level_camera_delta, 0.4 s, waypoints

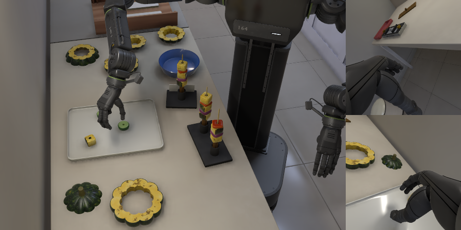R -186 956 955, 19 96 -19, -70 -1 -71, 45, tips 13 10 104, 19 68 105, 5 68 105, -8 34 56, -18 33 50. L 438 964 799, 0 100 0, 31 0 95, 81, tips 13 10 103, 18 -89 104, 3 -90 105, -11 -90 102, -24 -88 86. Base. Camera 1850, 0 70 72, 100 0 0

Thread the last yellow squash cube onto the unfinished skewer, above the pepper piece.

R390523519498528498501t500500500i500500500m500500500r500500500l500500500 L500500500 B500500500
